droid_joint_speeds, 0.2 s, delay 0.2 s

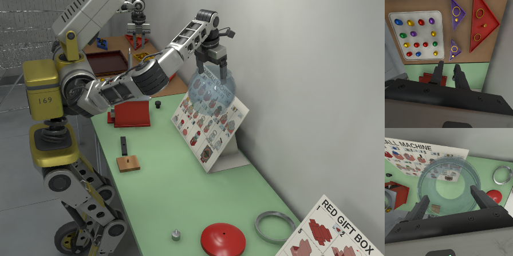R joints 135 45 -109 80 -65 98 13, 483 -264 402, 19 6 -98, 36 -93 1, 100. L joints 127 72 -117 89 -80 98 -90, 420 446 241, 0 0 -100, 97 -26 0, 26. Torso joints 395. Base. Camera -103 -1436 1024, 34 77 -54, 93 -38 5

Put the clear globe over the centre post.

[0.05, -0.35, 0.29, 0.13, 0.26, 0.03, 0.09, 0.00, 0.00, 0.00, 0.00, 0.00, 0.00, 0.00, 0.00, 0.76, 0.000, 0.000, 0.000, 0.00]
